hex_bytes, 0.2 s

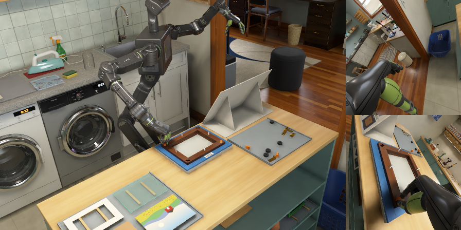R -100 1004 1445, 4 100 -5, 99 -5 -10, 0, tips 16 38 125, 16 56 126, 6 45 62, -10 43 56, -22 42 51. L 389 730 2351, 0 100 0, -98 0 19, 96, tips 15 12 123, 21 -106 124, 4 -106 125, -13 -107 122, -28 -104 102. Base. Camera 1061, -3 50 86, 100 6 0

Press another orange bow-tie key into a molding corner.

800800800800800800FFF7F374283F7E88AE83F800800800800800800800800800800800800800800800000800800800800800800800800800800800800800800800800800800
